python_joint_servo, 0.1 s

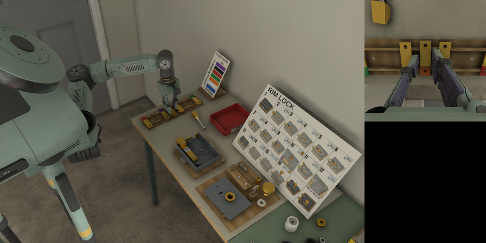R joints -68 91 81 106 81 95 58, 691 104 35, -1 -12 -99, -99 11 0, 25. Torso joints 545. Base. Camera 21 -814 1106, 43 55 -72, 77 -63 -1
arm.servo_j([-1.195, 1.581, 1.411, 1.842, 1.411, 1.656, 1.012])
arm.gripper.move(0.025)
torso.move(0.545)
base.move(0.000, 0.000, 0.000)

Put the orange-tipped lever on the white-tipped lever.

arm.servo_j([-1.199, 1.573, 1.421, 1.846, 1.422, 1.649, 1.014])
